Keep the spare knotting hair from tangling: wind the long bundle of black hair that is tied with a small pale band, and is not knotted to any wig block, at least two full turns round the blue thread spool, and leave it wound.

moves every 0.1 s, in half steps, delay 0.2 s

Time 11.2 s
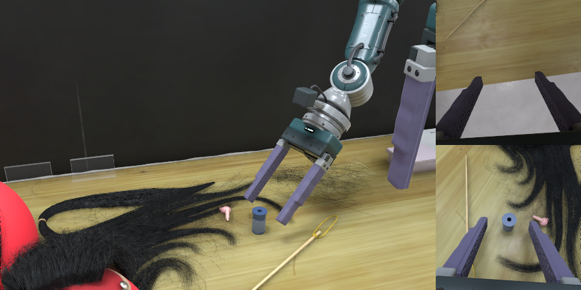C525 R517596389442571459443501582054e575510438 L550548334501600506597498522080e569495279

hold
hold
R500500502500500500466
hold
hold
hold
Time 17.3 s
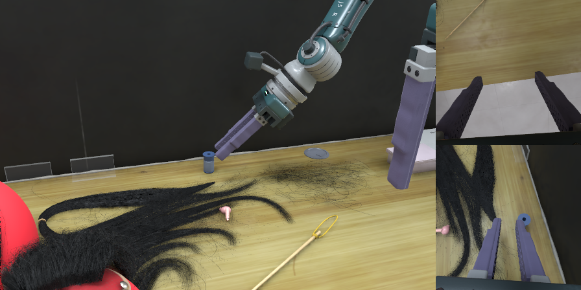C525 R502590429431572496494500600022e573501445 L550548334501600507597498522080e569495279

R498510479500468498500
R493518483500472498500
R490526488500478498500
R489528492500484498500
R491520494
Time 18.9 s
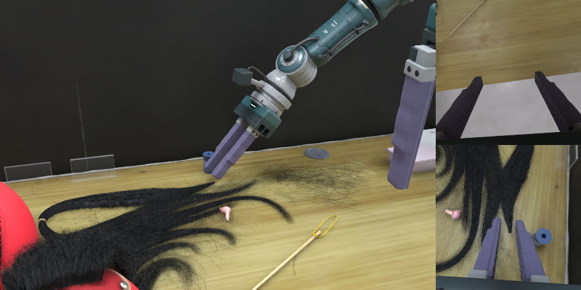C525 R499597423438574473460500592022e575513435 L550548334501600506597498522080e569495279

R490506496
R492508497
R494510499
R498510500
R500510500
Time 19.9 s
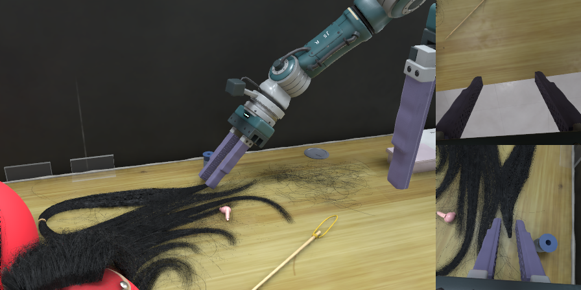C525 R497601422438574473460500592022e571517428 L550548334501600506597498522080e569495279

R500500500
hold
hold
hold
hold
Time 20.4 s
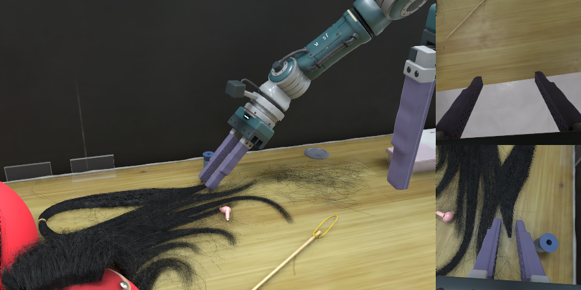C525 R497602422438574473460500592022e570517427 L550549334501600507597498522080e569495279

hold
hold
R500498498500500500478
hold
hold
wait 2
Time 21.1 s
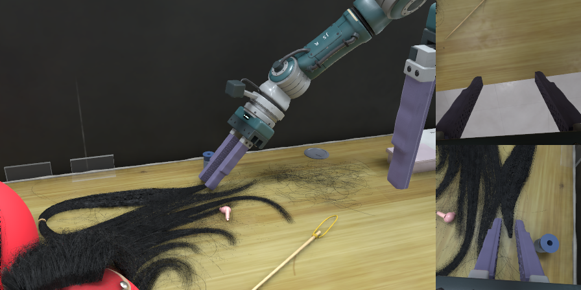C525 R497601422438574473460500592011e571517428 L550548334501600507597498522080e569495279

hold
hold
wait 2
Re491494505
hold
Re488488510
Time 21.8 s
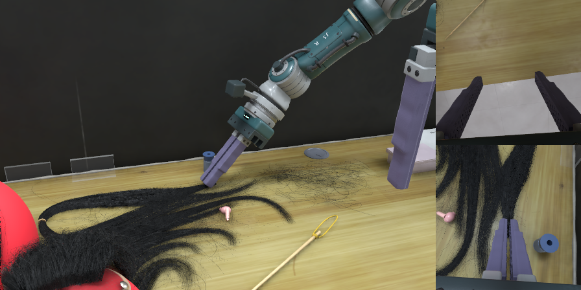C525 R497601422438574473460500592003e571517428 L550548334501600507597498522080e569495279

hold
Re488488510
hold
Re487490506
hold
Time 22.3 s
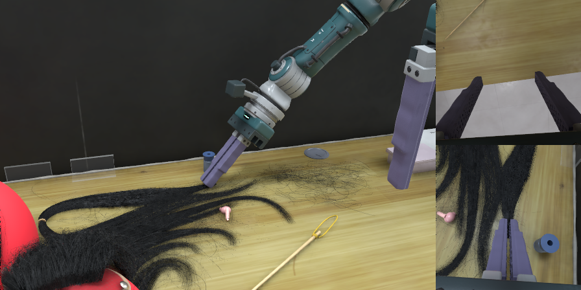C525 R497601422438574473460500592003e568515429 L550548334501600507597498522080e569495279

Re487490506
hold
R493490503502500498500
R487474506506498499500
R475458514516496501500
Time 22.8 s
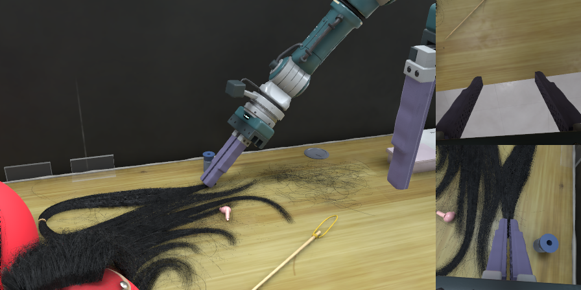C525 R496601422439574474460499592003e566512431 L550548334501600507597498522080e569495279

R467448525528496505500
R459458539543498510500
R451482558560500515500e487502492
R454504567572504517500
R472516568575510511500
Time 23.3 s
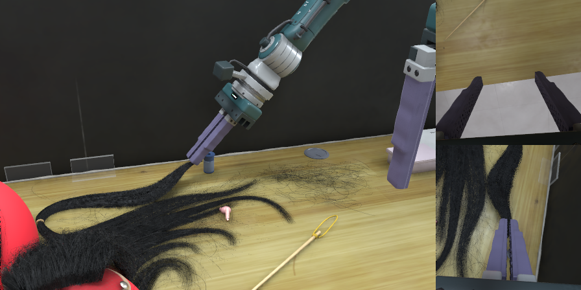C525 R488592430435576494458471586003e562504437 L550548334501600507597498522080e569495279

R510512561563516501500
R560504549543522489500
R602508542524522478500
R619520539515522470500
R619526537512520466500
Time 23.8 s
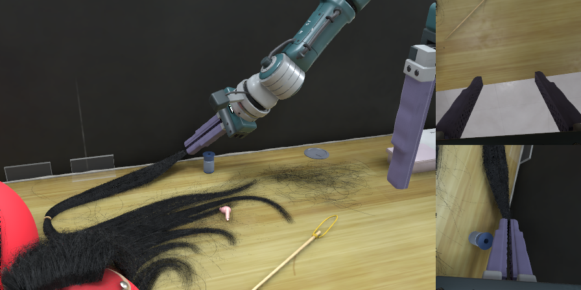C525 R494594443439571535466436569003e564509434 L550548334501600507597498522080e569495279

R622520534510520463500
R624510534511520461500
R624502532513522462500
R625494530515522462500
R625484530518524465500
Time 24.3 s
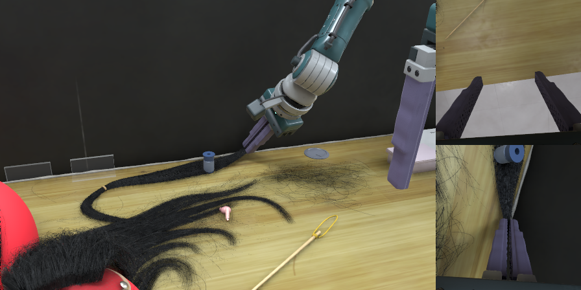C525 R521597451466580549460440569003e568505440 L550548334501600507597498522080e569495279

R621470529520526469500
R613456528521528473500
R595442513517534485500
R565428487511538504500
R533428453500540520500
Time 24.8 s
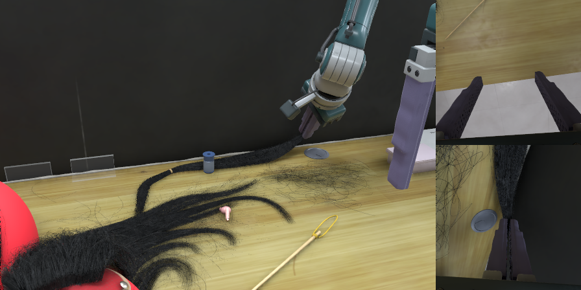C525 R550590458498576565458440569003e571501445 L550548334501600507597498522080e569495279

R508440420485538530500
R492454397472536532500
R482460383464536532500
R476466380460538532500
R472470383460540532500
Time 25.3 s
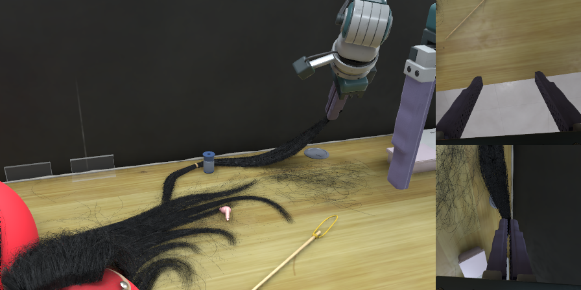C525 R555575441503582557492444582003e571494449 L550548334501600507597498522080e569495279

R461476386460544534500
R450482390459548536500
R437488406461552540500
R422494425462554544500e508520491
R411498442461554546500
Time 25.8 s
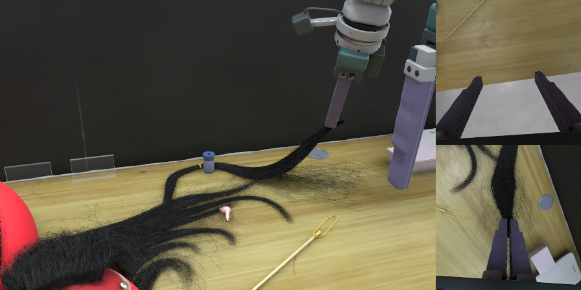C525 R546569414492596527536477590003e569495448 L550548334501600506597498522080e569495279

R405502453462550544500
R402502456460550544500
R401500460458550543500
R424500470464540534500
R458500485480522519500
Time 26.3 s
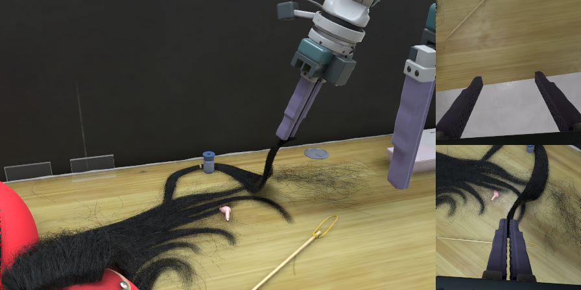C525 R522569399461592503574529561003e571501445 L550548334501600506597498522080e569495279

R487500496
R498500500500500502500
R500500502
hold
R494500499498504502500
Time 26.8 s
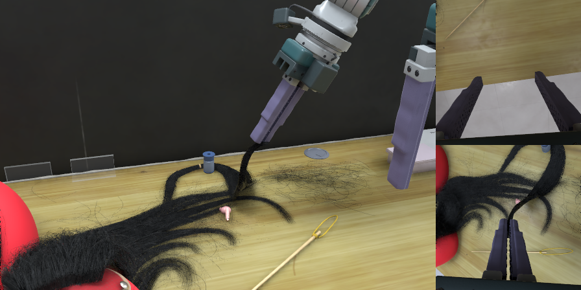C525 R516569397453588499576541550003e573503444 L550548334501600507597498522080e569495279

R467502490482520511500
R438502485464538522500
R421502488455550527500
R417502500453556526500
R415504510451558524500
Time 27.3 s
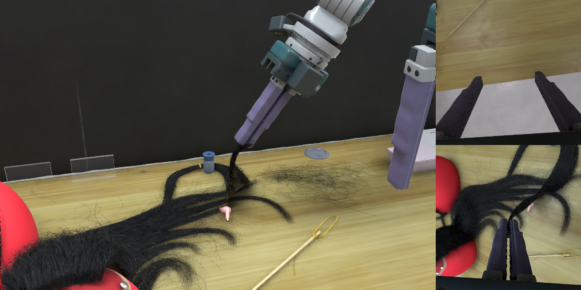C525 R506569395443582494579557524003e575507441 L550548334501600506597498522080e569495279

R418506518450558522500
R423508525450558518500
R426508530449560513500
R432512531448558509500
R435516533446558507500
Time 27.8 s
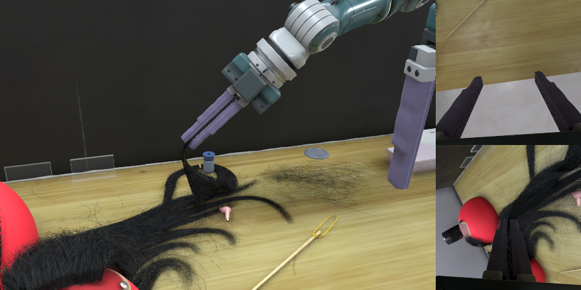C525 R489571399428569494567567467003e577515433 L550548334501600506597498522080e569495279

R436526540446558505500
R436536544446558505500
R439544548445560503500
R445544547445558503500
R455540547445558501500
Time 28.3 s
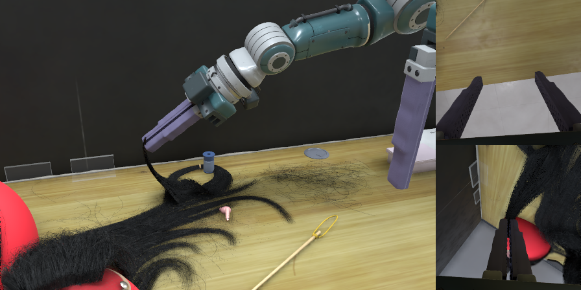C525 R471578409423564501530537412003e569521417 L550548334501600506597498522080e569495279

R466534543447554501500
R479524537453548502500
R488514532461542503500
R492512525465536502500
R495510528461540501500
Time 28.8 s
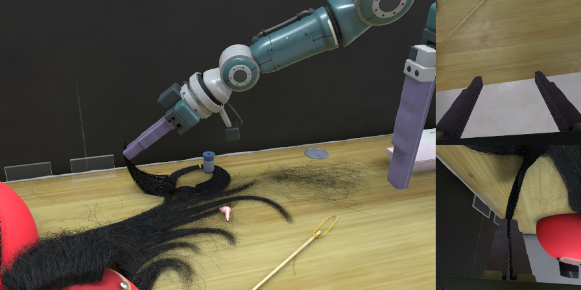C525 R464585419424565507491500400003e556516410 L550548334501600507597498522080e569495279

R503506541457548503500e465470500
R512506545450556506500e485484505
R516506546448560507500e494490509
R519510540446558507500e504502511
R518510534450554507500e517514509
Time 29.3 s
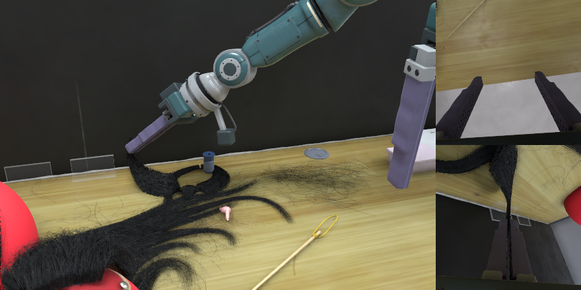C525 R464587427425565513454464419003e548510409 L550548334501600507597498522080e569495279

R521508530450554507500e535532500
R529508531450556509500e543540489
R539510533450558509500e545540477
R544510528449560511500e542536469
R549510521450560509500e539532462
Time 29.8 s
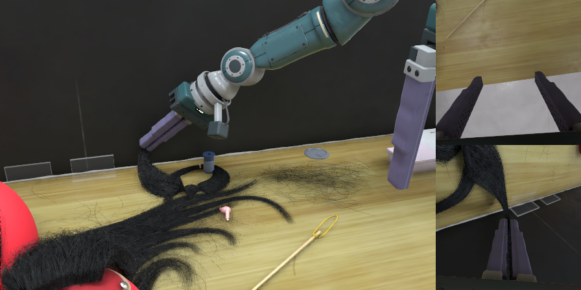C525 R470589435428567518431434470003e554515410 L550548334501600507597498522080e569495279

R555510520450560509500
R563510521452562510500
R571510523454564508500
R581510522457566505500
R595510527461566501500
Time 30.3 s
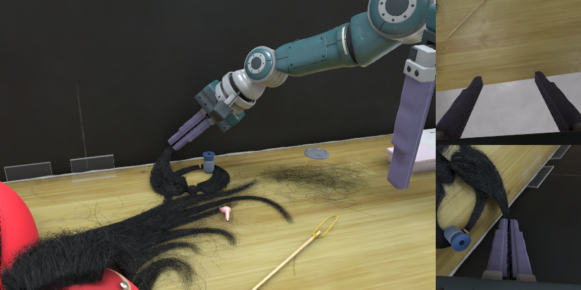C525 R485592441434571525441431541003e565523398 L550548334501600506597498522080e569495279

R605510528468564494500
R615508528474562487500
R619506525476550475500
R622506523474534465500
R622508511464516461500
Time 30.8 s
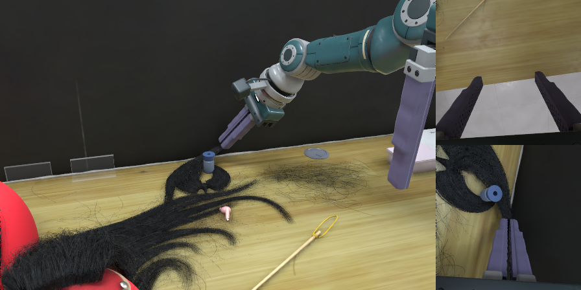C525 R512594447455583534470451582003e567523385 L550548334501600506597498522080e569495279

R617508490455500468500
R606510474456492482500
R589512469466492498500
R566518473477498504500
R546524480487506504517
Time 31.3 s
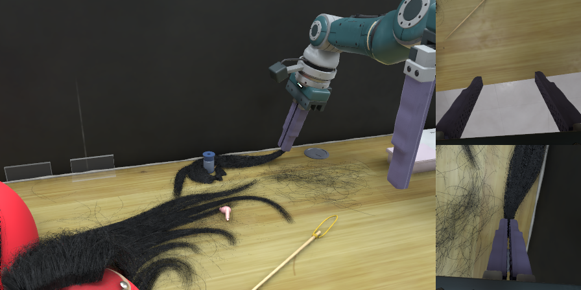C525 R537596446476597509467483593003e569524389 L550548334501600507597498522080e569495279

R526520488493508503500
R511512494
hold
hold
hold
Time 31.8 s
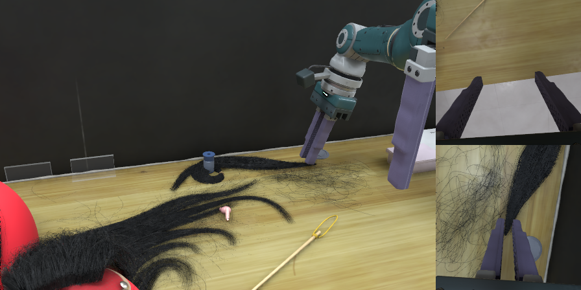C525 R546600442473596501470491595016e574526390 L550548334501600507597498522080e569495279

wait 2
R498486498503474492500
R497472493507446481503
R498460489502420464500
R500456488494410450500
R502460490492402442500
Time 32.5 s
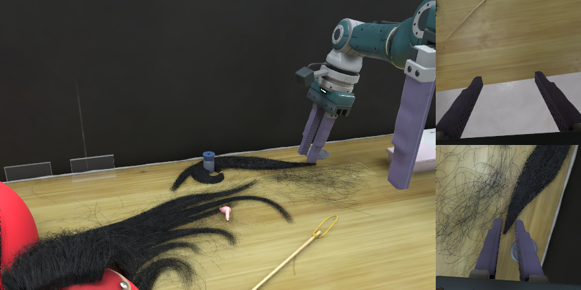C525 R546597441481598499448491585020e574526391 L550548334501600507597498522080e569495279

R503468492494398442500
R501480496500394455500
R494490499503392470500
R490496500505386485500
R484498499505384493500
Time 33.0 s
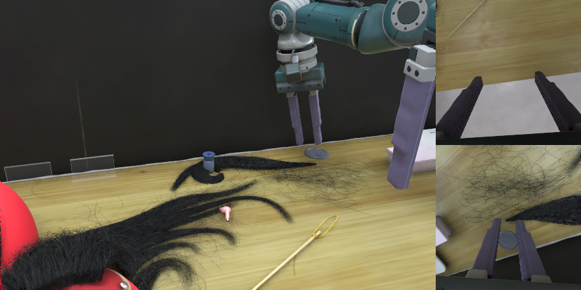C525 R546589439527596501405526517023e570525400 L550548334501600507597498522080e569495279

R480498497503384492500
R479498494502384488500
R479496494499384482500
R481496495498386477500
R479496494497388473500
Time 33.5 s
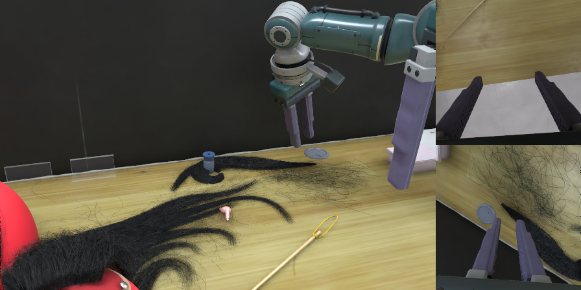C525 R542588439521593530436536433023e581528399 L550548334501600506597498522080e569495279

R479496492495388469500
R479496490496388467500
R479498490498388465500
R479498490500390465500
R479496490500388465500
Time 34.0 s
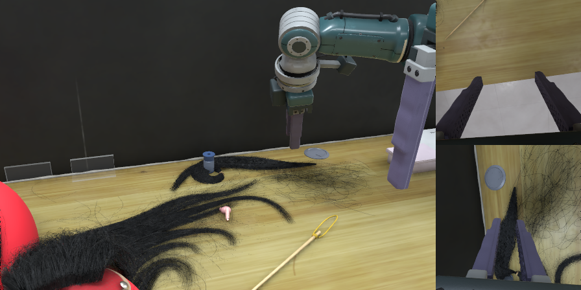C525 R537587437508590542527539412023e587528408 L550548334501600507597498522080e569495279

R477496490502386466500
R478496488506388467500
R478496488510390465500
R480496488515394462500
R483498493516410464500
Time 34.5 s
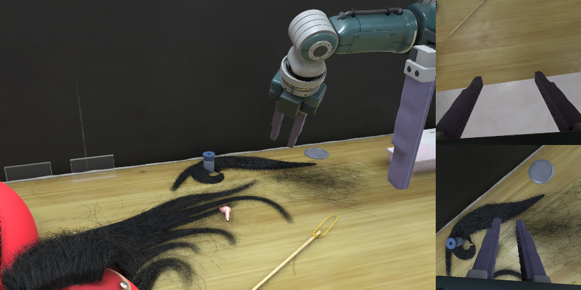C525 R532586435494589545592523467023e590525419 L550548334501600507597498522080e569495279

R487498494515430470500
R492498497509460481500
hold
hold
hold
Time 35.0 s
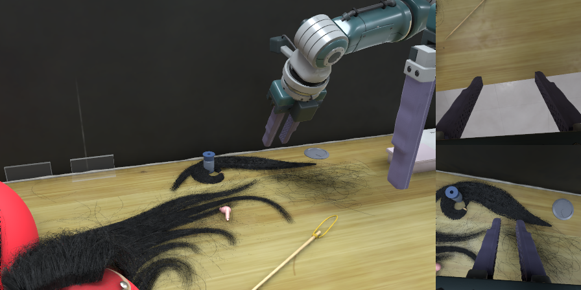C525 R528585433485586548594497535023e586521427 L550548334501600507597498522080e569495279

R511508506493480495500
R522516512488458490500
R533524522484434487500
R539530523484418487500
R543532524485410491500
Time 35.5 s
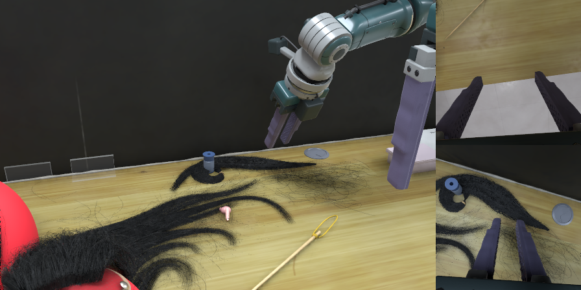C525 R530587434482589542588494548023e589518432 L550548334501600507597498522080e569495279

R545530524487408496500
R543528524489408502500
R541526521492410509500
R536524516496422513500
R528520513498440512500
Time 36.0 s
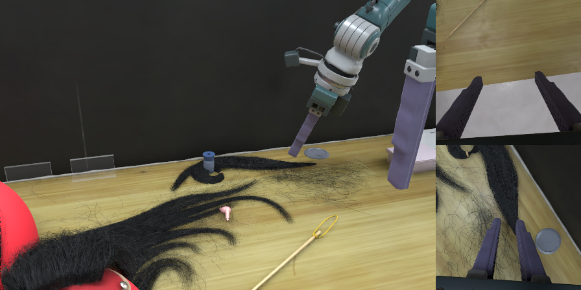C525 R541595441466593510524498597023e595496451 L550548334501600507597498522080e569495279

R517520507499466508500
R506522501
R499522496
R498516498500500500477
R498508500
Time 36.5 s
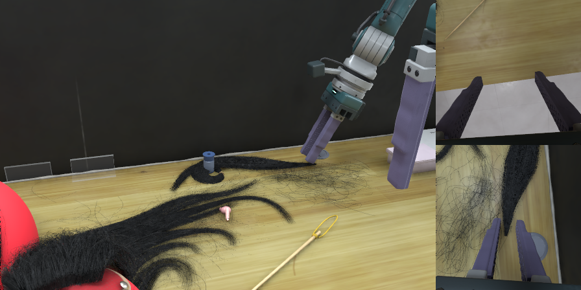C525 R546600443458591495489500599023e596497451 L550548334501600507597498522080e569495279

hold
hold
R500500500
hold
hold
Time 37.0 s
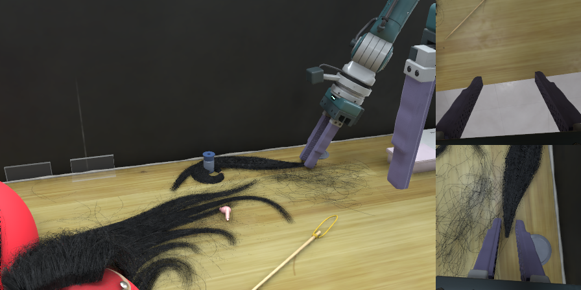C525 R546602443458591495489500599017e596498450 L550548334501600507597498522080e569495279

hold
hold
hold
R500488486500506500500
R499474471498514498500
R494462452503522496500e527496499
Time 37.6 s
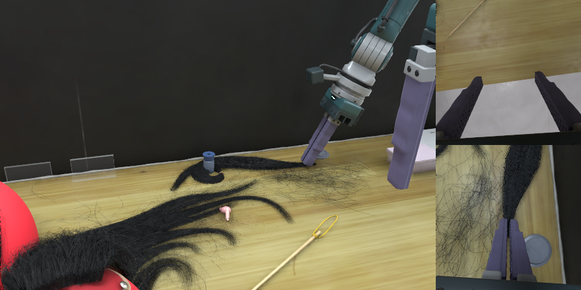C525 R546601442458591496490500600003e596498450 L550548334501600507597498522080e569495279

R488454443507530495500
R477446433509540493500
R466438429507546493500
R452436425496552497500
R442440425483554503500
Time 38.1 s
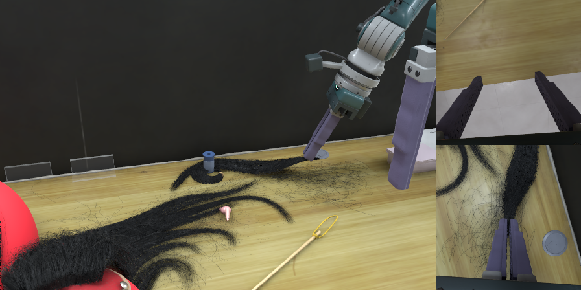C525 R542589428463592511518496598003e600501448 L550548334501600506597498522080e569495279

R427458430467560513500
R416474435453566524500e497562438
R409490441444574531500e506562428
R410496448440576530500e506558422
R408498458438574528500
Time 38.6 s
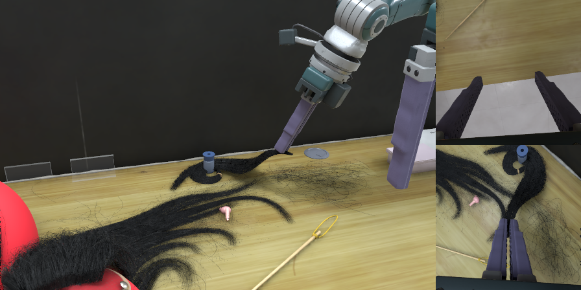C525 R526580412459591506559522577003e597513438 L550548334501600506597498522080e569495279

R409498466438574528500
R405502477437576525500
R400508491437576523500
R395518508436578519500
R397524523436578515500
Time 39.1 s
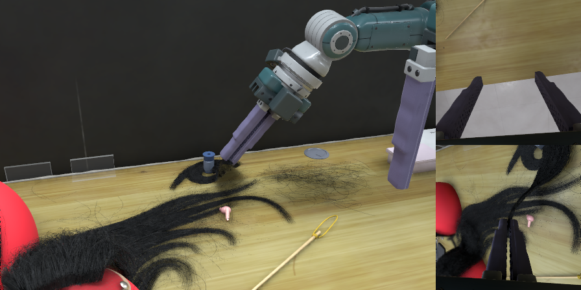C525 R503580403438579494578562506003e595525419 L550548334501600506597498522080e569495279

R407524534437580511500
R421524547438580505500
R428524563438580503500
R434524574441580502500
R446522578438582503500
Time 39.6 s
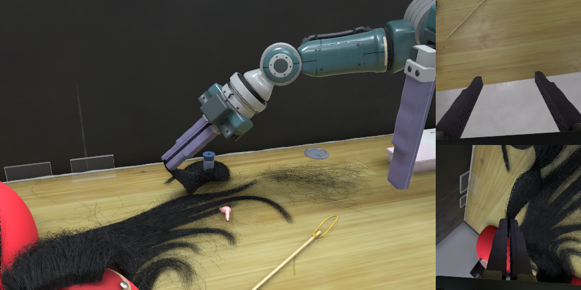C525 R480585410428569499549550428003e577527404 L550548334501600506597498522080e569495279

R461520572438580505500
R480516566435578509500
R498510559433576511500
R517508554433576513500
R530508550432576515500
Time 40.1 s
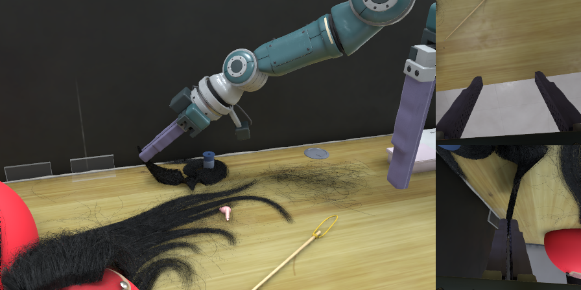C525 R469590426428568510486500401003e557518405 L550548334501600507597498522080e569495279

R541510546432576519500
R545510542433574521500
R549510535433572521500e523516472
R552510529433568523500e520514469
R555510524431566524500e521514471
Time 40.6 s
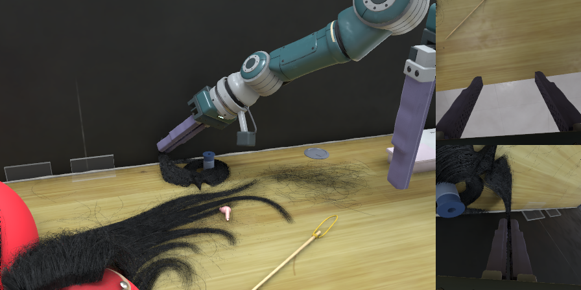C525 R477592438427566518438446444003e559520404 L550548334501600507597498522080e569495279

R559512523430566526500
R562512519428566528500
R562512519426566528500
R560512517426562526500
R558514514425560523500
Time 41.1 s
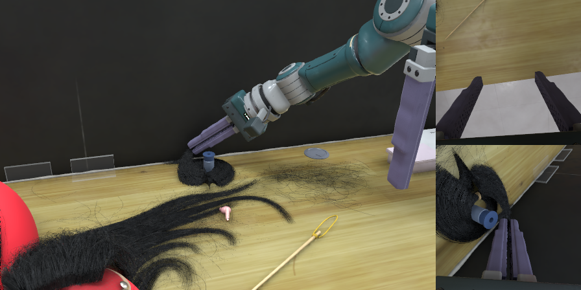C525 R492595443424561522443421524003e565523397 L550548334501600506597498522080e569495279

R559518512422562519500
R559522512423558513500
R574520517433550500500
R595514523445538488500
R602510520462526485500e513504498
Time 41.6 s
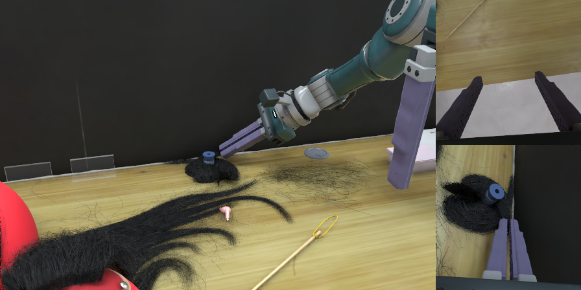C525 R506599447425563521484453587003e568524396 L550548334501600507597498522080e569495279

R593506516475514490500e518506501
R571502510487506496500
R552500507494502499510
R526500503
hold
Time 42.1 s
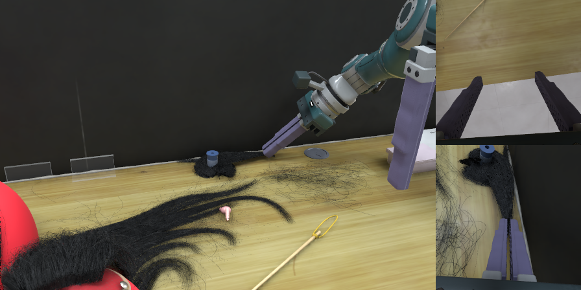C525 R528600451434573515496477597003e571526396 L551548334501600507597498522080e569495279

R500500500
hold
hold
hold
hold
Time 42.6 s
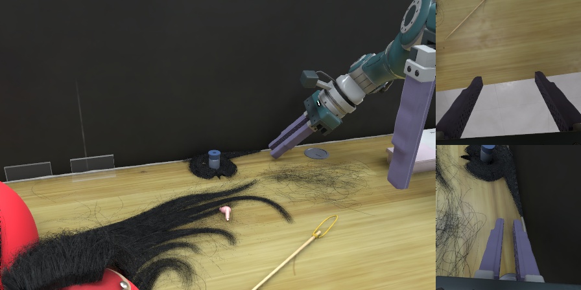C525 R530600451434573515496477597013e573526396 L550548334501600507597498522080e569495279

R507486495
R514472488498500500540
R513454474494498499540
R505444462490496498540
R487434445484492499540
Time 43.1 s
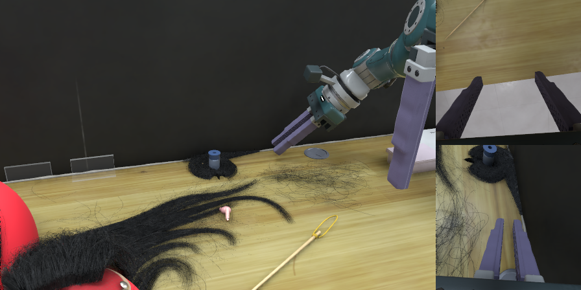C525 R532595449434574513496479598013e573526391 L550548334501600506597498522080e569495279

R475432435478490498540
R469434434478490496540
R472440438480490497540
R478452451482492497539
R484466465486494498500e475486492
